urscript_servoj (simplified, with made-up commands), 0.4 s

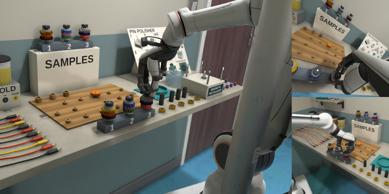R joints -2 -21 128 -18 45 -2, 500 23 96, -3 -1 -100, 100 -7 -3, 31, tips 21 40 176, 34 92 178, 9 93 178, -14 57 94, -30 56 84. Torso joints 394. Base. Camera -359 558 463, 80 -49 -36, -49 -87 10
servoj([-0.0418, -0.3723, 2.2308, -0.3216, 0.7792, -0.0289])
rq_move(197)
set_thumb([0.021, 0.040, 0.176])
set_index([0.034, 0.092, 0.178])
set_middle([0.009, 0.093, 0.178])
set_ring([-0.014, 0.057, 0.094])
set_little([-0.030, 0.056, 0.084])
set_torso([0.394])
set_base([0.000, 0.000, 0.0000])

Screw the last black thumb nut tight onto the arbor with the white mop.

servoj([-0.0388, -0.3772, 2.2374, -0.3153, 0.7707, -0.0309])
rq_move(208)
set_thumb([0.021, 0.044, 0.176])
set_index([0.034, 0.089, 0.178])
set_middle([0.009, 0.088, 0.177])
set_base([0.000, 0.000, -0.0001])
